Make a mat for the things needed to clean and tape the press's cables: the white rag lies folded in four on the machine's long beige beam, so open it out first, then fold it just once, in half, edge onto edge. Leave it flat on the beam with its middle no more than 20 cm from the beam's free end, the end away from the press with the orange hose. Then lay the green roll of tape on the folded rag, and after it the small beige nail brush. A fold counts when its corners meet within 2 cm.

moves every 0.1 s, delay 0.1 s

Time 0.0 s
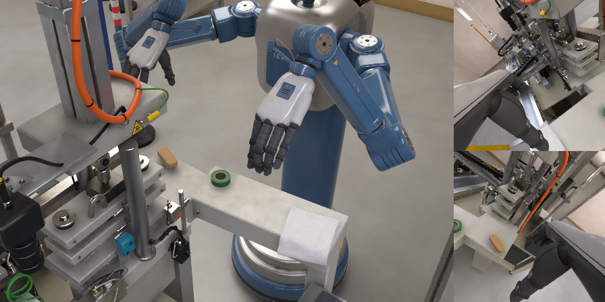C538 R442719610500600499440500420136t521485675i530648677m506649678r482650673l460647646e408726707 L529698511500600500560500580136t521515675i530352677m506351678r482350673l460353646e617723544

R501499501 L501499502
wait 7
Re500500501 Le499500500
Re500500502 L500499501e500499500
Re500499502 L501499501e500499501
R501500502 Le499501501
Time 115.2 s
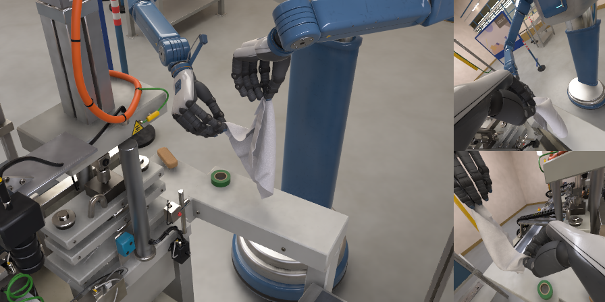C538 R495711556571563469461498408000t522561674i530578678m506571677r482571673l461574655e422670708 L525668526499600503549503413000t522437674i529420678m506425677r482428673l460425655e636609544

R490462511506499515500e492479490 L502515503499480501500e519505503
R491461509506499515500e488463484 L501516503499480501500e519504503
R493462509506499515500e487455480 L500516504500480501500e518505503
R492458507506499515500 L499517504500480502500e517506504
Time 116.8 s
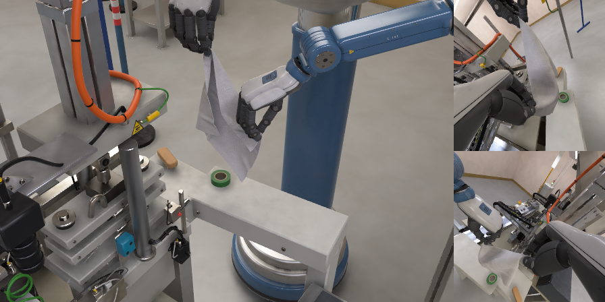C538 R487653562505600494464496407000t523562675i530579678m506571676r482571673l461573655e419613677 L521697531497600501600503500000t522437674i529420678m506425677r482428673l461425655e659612549

R502492501
Rm501493497
R499499503
hold
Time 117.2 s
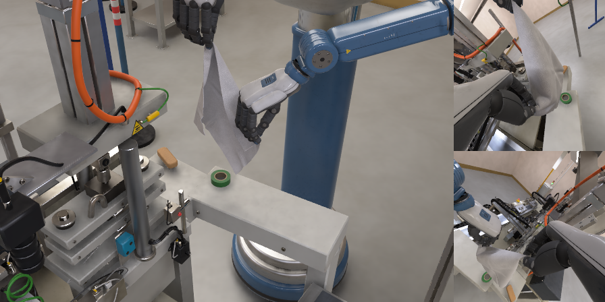C538 R488648561498600497464497407000t523563674i530579678m506570677r482571673l461573655e422608673 L520700532496600500600504507000t522437674i530420678m506425677r482428673l461425655e658611549

hold
R501499502
hold
hold
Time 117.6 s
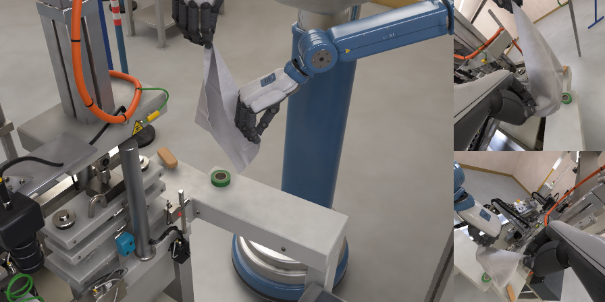C538 R488648562499600497464497407000t523563674i530579678m506570677r482571673l461573655e422608673 L520700532496600500600504507000t522437674i529420678m506424677r482428673l461425655e659611549

hold
hold
hold
hold
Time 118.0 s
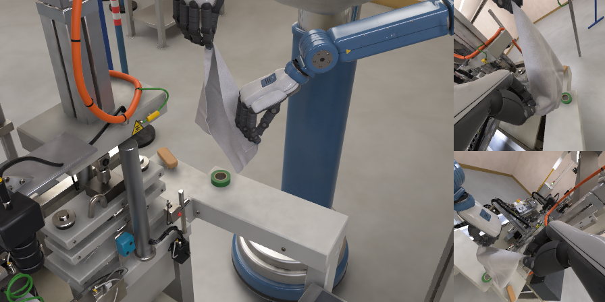C538 R488648561499600497464497407000t523563674i530579678m506570677r482571673l461573655e422608673 L520700532496600500600504507000t521437674i529420678m506424677r482428673l461425655e659611549

hold
hold
hold
hold
